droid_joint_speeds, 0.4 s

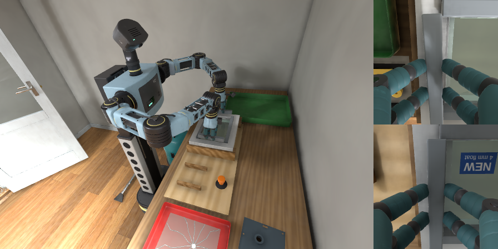R joints 92 25 -95 96 93 -86 -19, 450 -49 134, -3 0 -100, 0 100 0, 12, tips 19 -13 131, 19 15 131, -19 15 131, -19 -14 131. L joints 87 54 -89 111 -94 87 -33, 454 200 135, 4 0 -100, 0 -100 0, 12, tips 19 12 131, 19 -16 131, -19 -15 131, -19 14 131. Torso joints 734. Base. Camera 623 -715 756, -33 72 -61, 94 33 -11

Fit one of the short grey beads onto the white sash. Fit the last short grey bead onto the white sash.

[-0.01, -0.11, 0.03, -0.15, 0.09, -0.05, -0.03, 1.00, 0.000, 0.000, 0.000, 0.000, 0.000, 0.000, 0.000, 0.000, 0.000, 0.000, 0.000, 0.000, 0.05, -0.05, -0.05, 0.06, -0.06, -0.05, 0.12, 1.00, 0.000, 0.000, 0.000, 0.000, 0.000, 0.000, 0.000, 0.000, 0.000, 0.000, 0.000, 0.000, -0.003, 0.000, 0.000, 0.000]
